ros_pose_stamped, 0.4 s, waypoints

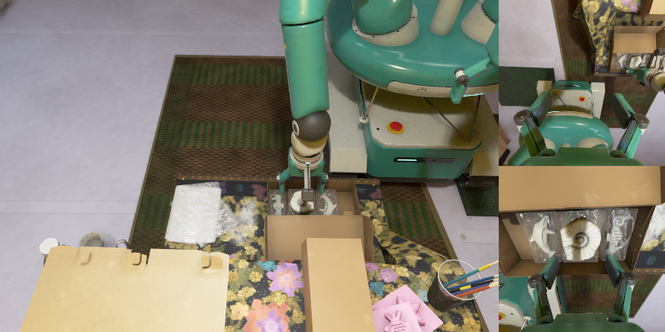R 430 -349 38, -5 0 -100, 4 -100 0, 78. L 470 -70 363, 0 0 -100, 0 -100 0, 96. Camera 996 -440 834, -62 -3 -78, -4 100 -1
right_pose: {position: {x: 0.4297, y: -0.3492, z: 0.0379}, orientation: {x: -0.999, y: -0.020, z: 0.027, w: 0.001}}
right_gripper: {position: 0.0776}
left_pose: {position: {x: 0.4697, y: -0.0696, z: 0.3631}, orientation: {x: -1.000, y: 0.000, z: 0.001, w: 0.000}}
left_gripper: {position: 0.0960}

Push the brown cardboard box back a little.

right_pose: {position: {x: 0.4322, y: -0.3497, z: 0.0603}, orientation: {x: -1.000, y: -0.016, z: 0.024, w: 0.003}}
right_gripper: {position: 0.0676}
left_pose: {position: {x: 0.4697, y: -0.0696, z: 0.3632}, orientation: {x: -1.000, y: 0.000, z: 0.000, w: 0.000}}
